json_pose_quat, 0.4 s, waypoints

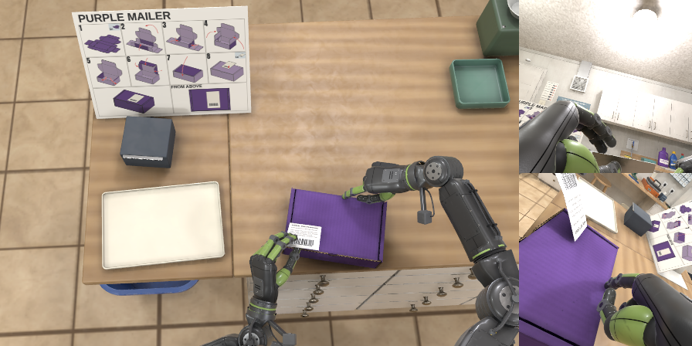R 566 -114 980, -2 5 -100, 1 100 5, 0, tips 33 78 94, 28 111 121, 5 40 64, -10 38 59, -22 37 55. L 390 50 1057, 89 -44 -13, -39 -56 -73, 16, tips 16 -32 124, 23 -63 125, 7 -63 125, -10 -40 66, -21 -39 59. Base. Camera 62 58 2286, 36 8 -93, 22 -98 0
{"right": {"position": [0.566, -0.114, 0.980], "rotation": [0.010, -0.006, -1.000, -0.025], "gripper": 0.000, "thumb": [0.033, 0.078, 0.094], "index": [0.028, 0.111, 0.121], "middle": [0.005, 0.040, 0.064], "ring": [-0.010, 0.038, 0.059], "little": [-0.022, 0.037, 0.055]}, "left": {"position": [0.390, 0.050, 1.057], "rotation": [0.119, -0.599, 0.451, -0.650], "gripper": 0.016, "thumb": [0.016, -0.032, 0.124], "index": [0.023, -0.063, 0.125], "middle": [0.007, -0.063, 0.125], "ring": [-0.010, -0.040, 0.066], "little": [-0.021, -0.039, 0.059]}, "base": [0.000, 0.000, 0.000]}

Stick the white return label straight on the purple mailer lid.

{"right": {"position": [0.564, -0.119, 0.991], "rotation": [0.010, -0.009, -1.000, -0.024], "index": [0.029, 0.110, 0.121], "little": [-0.022, 0.037, 0.054]}, "left": {"position": [0.391, 0.050, 1.058], "rotation": [0.120, -0.599, 0.451, -0.651], "gripper": 0.012, "thumb": [0.015, -0.032, 0.124], "index": [0.023, -0.059, 0.125], "middle": [0.007, -0.058, 0.125], "ring": [-0.010, -0.041, 0.065]}}
